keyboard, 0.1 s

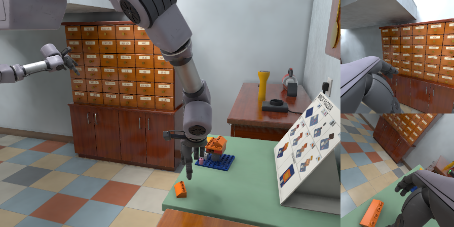R 51 412 785, 0 100 2, -3 -2 100, 75, tips 15 2 124, 25 91 125, 5 92 125, -11 40 66, -27 38 59. L -539 203 1587, 46 75 48, 41 30 -86, 96, tips 15 12 123, 26 -105 124, 5 -106 125, -16 -106 122, -40 -102 103. Base. Camera 496, 0 29 96, 100 1 0

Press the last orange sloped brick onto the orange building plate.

R> a3 f4 s3 q1
